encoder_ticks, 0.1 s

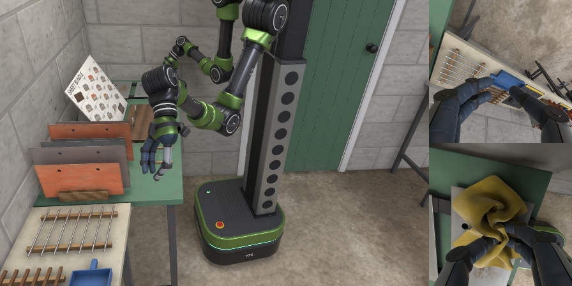R joints 65 -6 112 44 -90 113, 316 -514 831, 10 2 -99, -98 -15 -10, 0, tips 0 -5 144, 12 8 145, -12 8 146. L joints 34 25 111 -41 -100 -113, 505 593 1057, 31 24 -92, -40 91 10, 24, tips 0 21 146, 12 -20 146, -12 -20 146. Torso joints 622. Base. Camera 536 1246 1583, -23 -80 -56, -97 25 5
2788,1983,3322,2543,1021,3334,0,0,-5,144,12,8,145,-12,8,146,2432,2330,3306,1581,914,760,24,0,21,146,12,-20,146,-12,-20,146,622,0,0,2048

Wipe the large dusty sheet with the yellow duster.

2724,1911,3385,2524,1070,3374,1,0,27,122,12,-16,132,-12,-19,131,2431,2330,3307,1581,913,760,24,0,21,146,12,-20,147,-12,-20,147,621,0,0,2048
